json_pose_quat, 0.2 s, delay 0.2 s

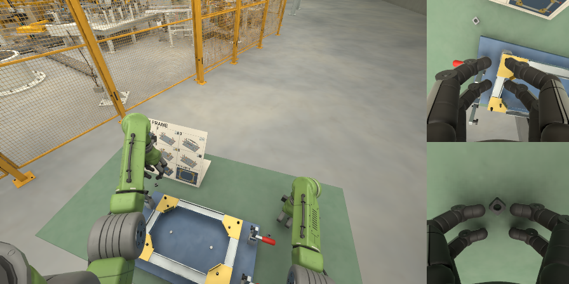R 465 -308 864, 0 0 -100, -80 60 0, 29, tips 18 -23 131, 18 23 131, -18 22 131, -18 -23 130. L 522 274 1076, -1 0 -100, -5 -100 0, 17, tips 18 17 146, 18 -17 146, -18 -16 146, -18 17 146. Base. Camera 115 5 1675, 71 5 -70, 6 -100 0
{"right": {"position": [0.465, -0.308, 0.864], "rotation": [0.000, 0.445, -0.895, -0.001], "gripper": 0.029, "thumb": [0.018, -0.023, 0.131], "index": [0.018, 0.023, 0.131], "middle": [-0.018, 0.022, 0.131], "ring": [-0.018, -0.023, 0.130]}, "left": {"position": [0.522, 0.274, 1.076], "rotation": [0.000, 1.000, -0.024, -0.003], "gripper": 0.017, "thumb": [0.018, 0.017, 0.146], "index": [0.018, -0.017, 0.146], "middle": [-0.018, -0.016, 0.146], "ring": [-0.018, 0.017, 0.146]}, "base": [0.000, 0.000, 0.000]}

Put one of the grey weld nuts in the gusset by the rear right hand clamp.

{"right": {"position": [0.465, -0.308, 0.857], "rotation": [-0.002, 0.446, -0.895, 0.001], "thumb": [0.018, -0.022, 0.131], "ring": [-0.018, -0.022, 0.130]}, "left": {"thumb": [0.018, 0.017, 0.147], "index": [0.018, -0.018, 0.147], "middle": [-0.018, -0.017, 0.146], "ring": [-0.018, 0.018, 0.146]}}
